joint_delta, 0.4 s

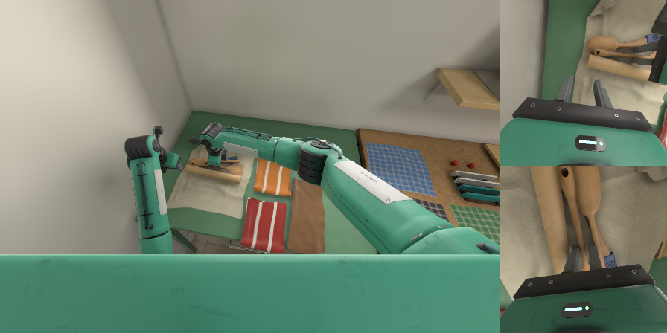R joints 62 -7 -89 52 63 -72 -22, 619 146 801, 6 7 -100, 99 -10 5, 18. L joints 11 0 10 111 5 -104 -19, 559 300 881, 33 -6 -94, -18 -98 0, 40. Torso joints 726. Base. Head 0 55. Camera 128 2 1506, 57 0 -82, 0 -100 0

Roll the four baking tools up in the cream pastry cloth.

R510507506521502485509500 L507509492492508501482504 B500500500
